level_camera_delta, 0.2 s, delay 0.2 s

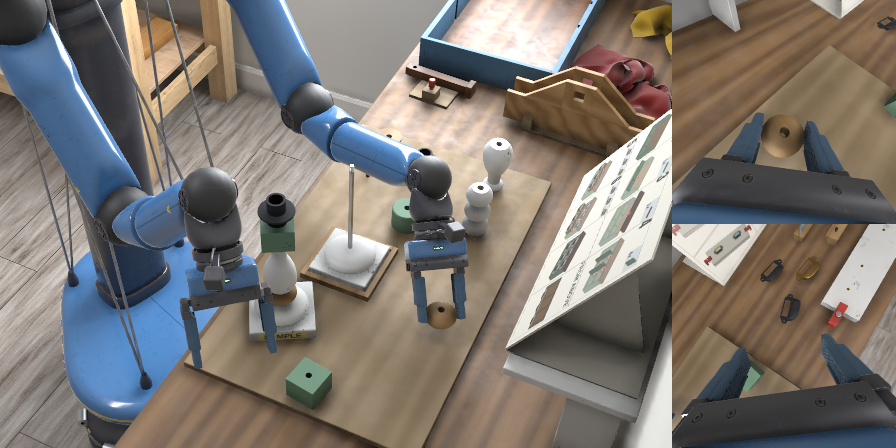R -137 1065 829, 13 85 -51, -97 0 -26, 94. L 179 1209 1018, 9 69 -71, -99 0 -13, 53. Base. Camera 1267, 0 70 71, 100 -1 0

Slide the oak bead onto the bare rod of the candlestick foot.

R500456500 L500455500500500500490 B500500500
